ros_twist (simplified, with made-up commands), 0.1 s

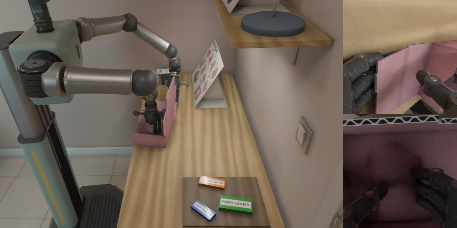R 429 19 19, 1 0 -100, 21 98 1, 36, tips 0 -26 143, 23 28 145, 0 28 145, -23 29 146. L 542 266 37, -16 -62 -76, -14 -75 64, 46, tips 0 32 145, 23 -31 147, 0 -31 147, -23 -31 147. Base. Camera 470 -1100 903, 4 82 -57, 100 -7 -4

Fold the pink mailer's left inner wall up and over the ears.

right_twist: {linear: {x: 0.000, y: 0.000, z: 0.000}, angular: {x: 0.00, y: 0.00, z: 0.00}}
right_gripper: {position: 0.044}
right_thumb: {thumb_x: 0.000, thumb_y: 0.000, thumb_z: 0.000}
right_index: {index_x: 0.000, index_y: 0.000, index_z: 0.000}
right_middle: {middle_x: 0.000, middle_y: 0.000, middle_z: 0.000}
right_ring: {ring_x: 0.000, ring_y: 0.000, ring_z: 0.000}
left_twist: {linear: {x: 0.001, y: -0.028, z: 0.118}, angular: {x: 0.00, y: 0.00, z: 0.00}}
left_gripper: {position: 0.046}
left_thumb: {thumb_x: 0.000, thumb_y: 0.000, thumb_z: 0.000}
left_index: {index_x: 0.000, index_y: 0.000, index_z: 0.000}
left_middle: {middle_x: 0.000, middle_y: 0.000, middle_z: 0.000}
left_ring: {ring_x: 0.000, ring_y: 0.000, ring_z: 0.000}
cmd_vel: {linear: {x: 0.000, y: 0.000}, angular: {z: 0.00}}
